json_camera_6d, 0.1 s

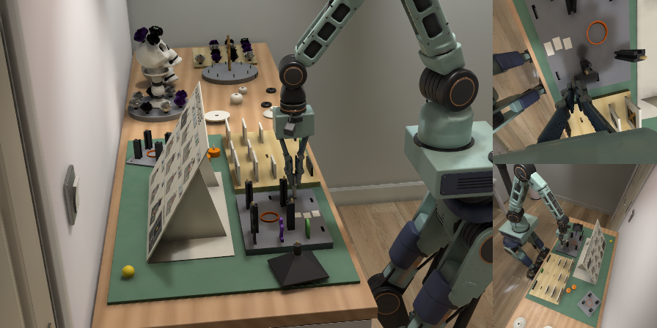R 120 32 1846, 4 89 45, -99 8 -8, 5. Base. Camera 918, -4 -90 -43
{"arm": {"position": [0.120, 0.032, 1.846], "rotation": [0.104, 0.439, -0.892, -0.994, 0.083, -0.075], "gripper": 0.005}, "base": [0.000, 0.000, 0.000]}

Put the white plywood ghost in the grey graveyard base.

{"arm": {"position": [0.121, 0.037, 1.849], "rotation": [0.104, 0.439, -0.892, -0.994, 0.084, -0.075], "gripper": 0.000}, "base": [0.000, 0.000, 0.000]}
